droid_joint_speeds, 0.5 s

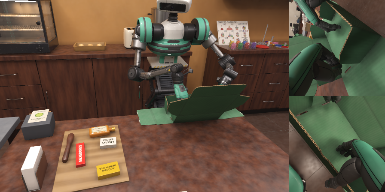R joints 29 14 -35 106 20 -99 21, 433 -49 790, -34 -10 -94, 88 31 -35, 85, tips 15 -3 125, 21 98 126, 4 96 125, -13 94 122, -28 96 107. L joints 36 39 -37 97 71 -59 -75, 532 121 800, 45 -3 -89, 6 100 0, 0, tips 14 -40 123, 20 -52 125, 4 -51 124, -12 -51 121, -28 -50 109. Torso joints 239. Base. Camera 1396 -453 1331, -88 17 -44, 18 98 2

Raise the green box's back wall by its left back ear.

[0.00, 0.00, 0.00, 0.00, 0.00, 0.00, 0.00, 0.10, -0.001, -0.007, -0.001, 0.000, 0.006, -0.003, 0.000, 0.003, 0.000, 0.000, 0.000, 0.000, 0.000, 0.000, 0.000, -0.29, 0.08, 0.01, 0.19, -0.22, 0.46, -0.13, 1.00, 0.000, 0.000, 0.000, 0.000, 0.000, 0.000, 0.000, 0.000, 0.000, 0.000, 0.000, 0.000, 0.000, 0.000, 0.000, 0.000, 0.000, 0.000, 0.000]
